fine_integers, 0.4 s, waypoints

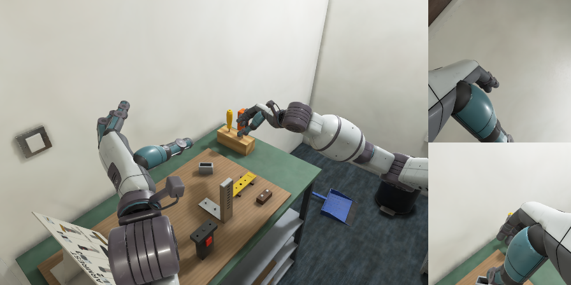R 736 -483 286, 71 27 -65, 38 -93 3, 59, tips 21 19 153, 30 98 154, 6 98 154. L 701 66 635, 14 -98 -11, -93 -9 -35, 119, tips 21 13 152, 30 -130 154, 6 -130 154. Camera 367 444 968, 37 -70 -61, -89 -45 -3
73633,-48342,28640,-26825,-5474,-12442,5870,2144,1863,15326,2961,9754,15429,593,9792,15423,70077,6570,63533,12183,-15154,14910,11900,2138,1349,15194,2994,-12956,15361,581,-13006,15449

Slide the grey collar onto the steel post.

81935,-46344,14285,-26990,-5669,-11506,5890,2087,1864,15324,2956,9768,15425,598,9809,15404,70094,6587,63544,12172,-15150,14911,11900,2134,1348,15195,2995,-12955,15362,581,-13005,15450
